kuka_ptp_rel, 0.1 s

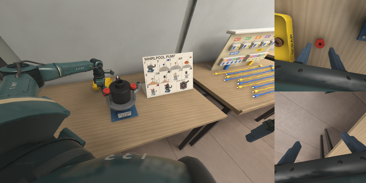R joints -28 133 25 119 -60 65 -138, 383 -279 205, 0 0 -100, 0 100 0, 110. L joints 83 74 -96 79 -90 77 -44, 447 514 56, -1 1 -100, -76 -65 0, 47. Torso joints 332. Base. Head 29 41. Camera 103 40 508, 66 36 -66, 48 -88 0

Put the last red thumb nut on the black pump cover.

L: PTP_REL {A1 -1.08, A2 -0.48, A3 -0.27, A4 -0.61, A5 0.03, A6 -1.33, A7 -0.11}
